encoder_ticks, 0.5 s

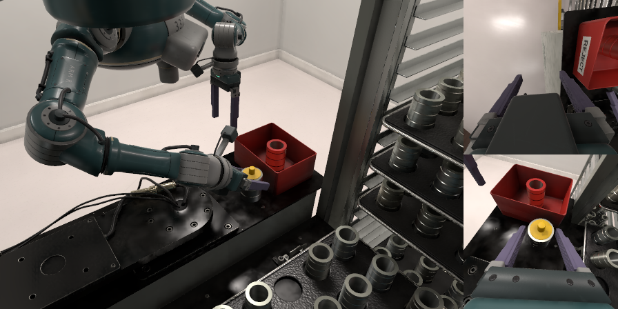R joints 22 75 -51 102 -58 32 -71, 346 -208 142, 40 66 -63, 86 -52 0, 64. L joints 55 18 -73 117 62 -102 134, 242 12 153, 0 -11 -99, 70 -71 7, 80. Torso joints 629. Camera 405 -831 701, -13 78 -62, 99 17 0
2300,2904,1464,3214,1389,2408,1242,64,2671,2254,1220,3383,2749,886,3574,80,629

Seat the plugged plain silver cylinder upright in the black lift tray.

2298,2908,1462,3220,1386,2400,1249,24,2671,2255,1220,3383,2748,886,3574,80,629
